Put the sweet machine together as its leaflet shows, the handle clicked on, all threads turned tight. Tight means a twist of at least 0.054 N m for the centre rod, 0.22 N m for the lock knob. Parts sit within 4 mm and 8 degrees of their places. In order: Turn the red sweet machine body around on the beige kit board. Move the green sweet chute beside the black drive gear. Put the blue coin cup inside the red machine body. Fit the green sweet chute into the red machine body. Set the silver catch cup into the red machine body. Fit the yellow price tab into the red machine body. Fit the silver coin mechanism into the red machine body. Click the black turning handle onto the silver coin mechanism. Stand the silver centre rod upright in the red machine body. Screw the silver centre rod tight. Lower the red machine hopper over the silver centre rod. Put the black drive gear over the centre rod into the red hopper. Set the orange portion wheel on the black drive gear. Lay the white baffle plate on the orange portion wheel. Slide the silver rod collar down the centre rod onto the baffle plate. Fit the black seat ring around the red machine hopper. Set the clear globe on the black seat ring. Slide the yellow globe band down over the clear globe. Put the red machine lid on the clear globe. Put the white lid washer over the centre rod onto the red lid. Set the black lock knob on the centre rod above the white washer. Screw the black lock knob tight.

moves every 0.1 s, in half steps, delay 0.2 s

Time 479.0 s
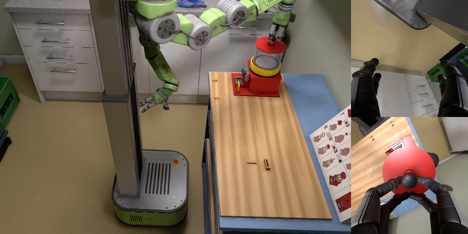C544 R615696585499600504566498575025t519480646i518521646m482506642r482493642e551645541 L469829613457587525419475447126t518574647i518426647m482426647r482574647e470702599

R477500492500618500500e479508494 Le502500500
R478498496500618500500e482508500
R478498500500618500500i500481493e486510503
R480498504500618500500e489500507 Le498500500
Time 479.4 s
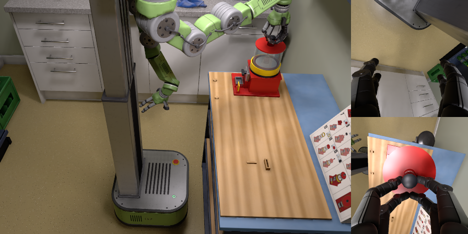C544 R611696583503600503599498488025t519480646i518521646m482506642r482493642e546648539 L469829613457587525419475447126t518574647i518426647m482426647r482574647e471702599

R483500508500614500500e493498509
R485500507500600500500e497494510
R489498507500582500500e499498510
R492498503500548502500e503500508
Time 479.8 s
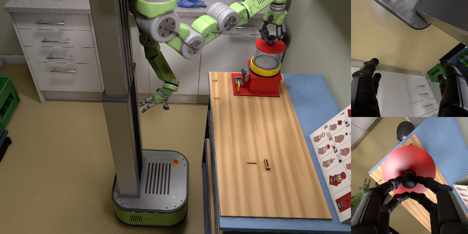C544 R608696585504600500560498420025t519480647i518521646m482506642r482493642e544648541 L469829613457587525419475447126t518574647i518426647m482426647r482574647e470702599

Re502502504
R496498496500502500500
hold
Rt500510497i500486495r500502499
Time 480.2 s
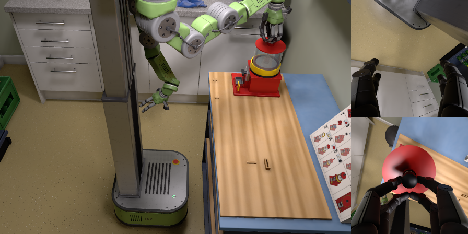C544 R608696586503600499541498409025t519480647i518521646m482506642r482493642e544648541 L469829613457587525419475448126t518574647i518426647m482426647r482574647e470702599

R496498496500498500500t500503499i500495499m500499500r500501500
R497498494500490500500t500499500i500501500m500501500r500499500
R499500492500464500500t500499500m500502500
R503500488500436500500t500499500i500502500m500502500r500498500
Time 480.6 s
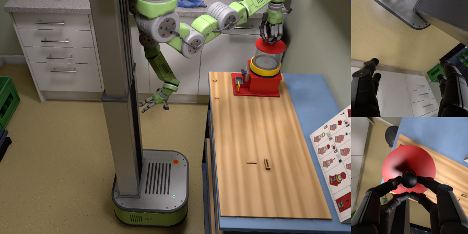C544 R608696586503600499544498410027t519479647i518521647m482507642r482493642e544648541 L469829613457587525419475448126t518574647i518426647m482426647r482574647e470702599

R507500485500408500500t500498500i500502500m500503500r500497500
R513498487500390500500t500495500i500505500m500509502r500491502
R515498491502382500500t499491499i500510499m500518503r500483503e520516496
R517498492502380500500t499494500i500507500m500518504r500483504e522516500 Le498502500
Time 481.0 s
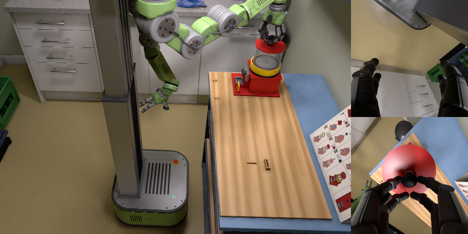C544 R609696583503600501588498452033t519476647i518524647m482510642r482489642e546651540 L469829613457587525419475448126t518574647i518426647m482426647r482574647e470702599

R518498496500378500500i500504500m500514503r500486503
R518496502500378500500
R514498505502380500500m500504501r500496501
R513498509502380500500m500502500r500498500
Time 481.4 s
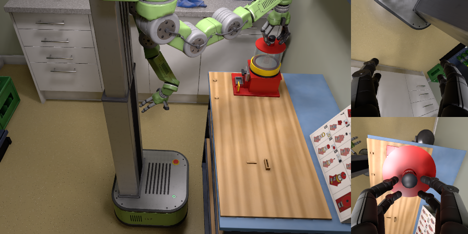C544 R614696583501600503593498537046t518470647i518531647m482528646r482472646e550653541 L469829613457587525419475448126t518574647i518426647m482426647r482574647e470702599

R509498513502380500500
R505498516502380500500m500501500r500499500
R503498516500380500500
R499498516500380498500
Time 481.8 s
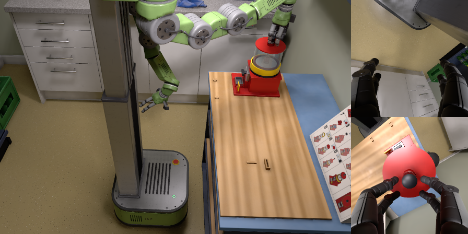C544 R616696587497600503521498598045t518470647i518531647m482530647r482470646e554649543 L469829613457587525419475448126t518574647i518426647m482426647r482574647e470702599

R494496519502378498500
R489498517502380500500
R487496513502380500500
R483498510502380500500
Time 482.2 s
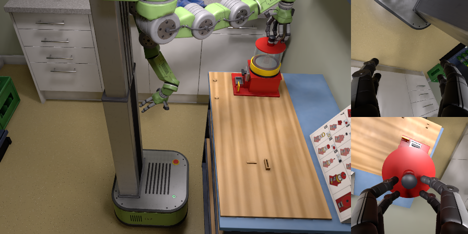C544 R616696590496600500447497585045t518470647i518531647m482530647r482470647e555643546 L469829613457587525419475448126t518574647i518426647m482426647r482574647e470702599

R481498508502380500500
R478500504500380500500
R478498500500380500500
R477500494500382500500t500504500i500497500m500497500r500503500
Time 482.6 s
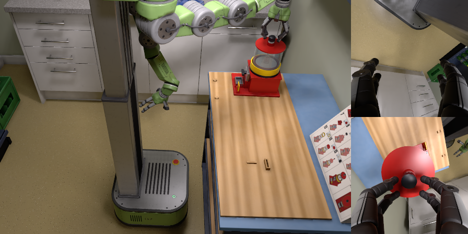C544 R612696593496600498401497514045t518470647i518531647m482530647r482470647e553645548 L469829613457587525419475448126t518574647i518426647m482426647r482574647e470702599

R479498492502396500500t500509500i500492500m500491500r500508500
R483498491502418500500t500513500i500488500m500488500r500512500
R489498493500452500500t500513500i500488500m500488500r500512500
Rt500502500i500488500m500488500r500512500
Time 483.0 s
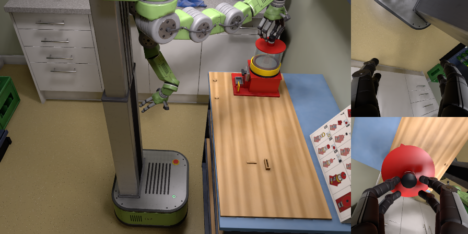C544 R609696592499600497421498439029t518478648i518523647m482522647r482478647e550654548 L469829613457587525419475447126t518574647i518426647m482426647r482574647e470702599

Rt500505498i500497499m500497499r500502499
Rt500510496i500490496m500493497r500506497
R498500498500506500500t500516494i500484493m500489494r500511494
R502500500500532500500t500517494i500482493m500487494r500513494
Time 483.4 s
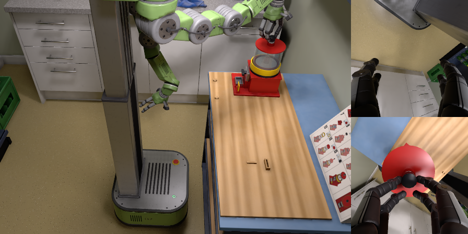C544 R609696591499600496423497437027t518478648i518521647m482513645r482486645e550654548 L469829613457587525419475448126t518574647i518426647m482426647r482574647e470702599

R506498501500564500500m500491496r500509496
R510498501500592500500m500496498
R514498501500612500500
R516498497500620500500
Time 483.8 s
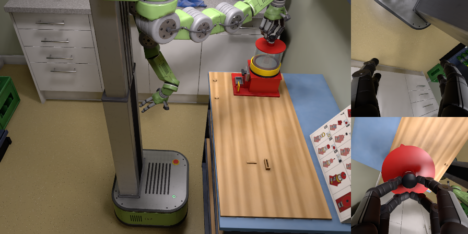C544 R611696592498600496404497471026t518479647i518521646m482506642r482493642e552650549 L469829613457587525419475447126t518574647i518426647m482426647r482574647e470702599

R515498493500622500500
R513498489500622498500e511478491
R511498485500622498500e509498489
R509498483500622500500
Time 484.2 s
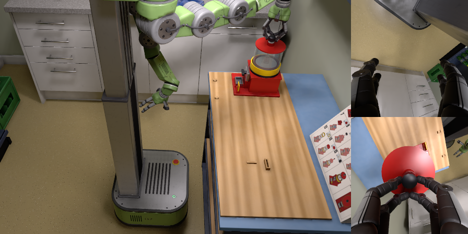C544 R614696592496600499416497554026t518479647i518521646m482506642r482493642e554642548 L469829613457587525419475448126t518574647i518426647m482426647r482574647e470702599

R506498479500622500500
R502498478500620500500
R496498478500618500500
R492498479500620500500
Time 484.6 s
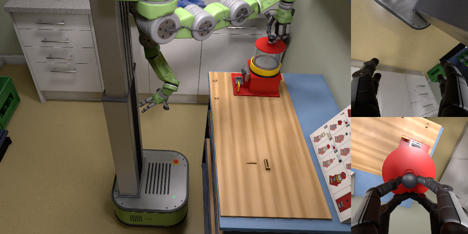C544 R617696588496600502488498599025t518480647i518521646m482506642r482493642e555643544 L469829613457587525419475447126t518574647i518426647m482426647r482574647e470702599

R490498479500620500500
R486498481498620500500
R483498486498620500500
R481498488500620500500
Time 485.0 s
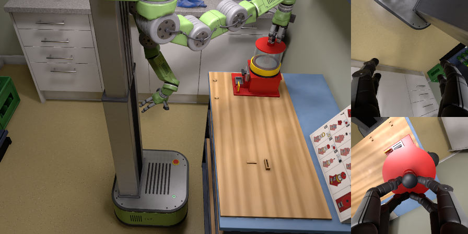C544 R615696584499600504568498573025t518480647i518522646m482506642r482493642e551645541 L469829613457587525419475447126t518574647i518426647m482426647r482574647e470702599

R479498492500620500500
R478498496500620500500
R478498500500618500500
R478498504500618500500t500514495i500481493r500503499
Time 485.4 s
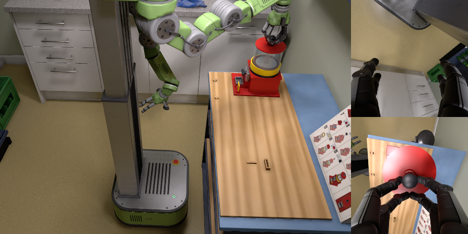C544 R611696583503600503599498484025t518480647i518522646m482506642r482493642e546643539 L469829613457587525419475447126t518574647i518426647m482426647r482574647e470702599

R481498508500618500500
R485500507500604500500
R489498507500582500500
R492498503500548500500
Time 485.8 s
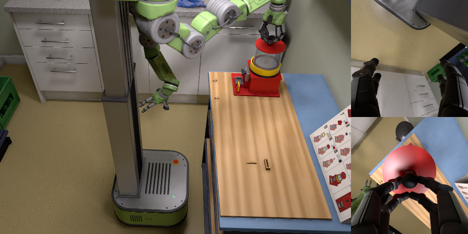C544 R608696585504600500564498423025t518480647i518521646m482506642r482493642e543642540 L469829613457587525419475447126t518574647i518426647m482426647r482574647e470702599

Re511552509
Re511552507
R498498496500500502500
Re509552505
